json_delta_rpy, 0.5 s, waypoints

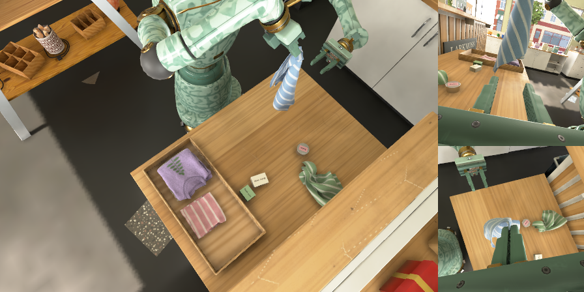R 547 -23 426, 36 44 -83, 93 -16 32, 2. L 545 193 183, 1 -100 -2, -100 -1 0, 41. Base. Camera 813 -491 1011, -28 20 -94, 61 79 -1

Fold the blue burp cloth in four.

{"right": {"position": {"x": -0.1, "y": -0.1, "z": 0.1}, "grip": 0.01}, "left": {"position": {"x": 0.0, "y": 0.1, "z": 0.0}}, "base": {"forward": 0.0, "left": 0.1, "turn_left": 0.0}}
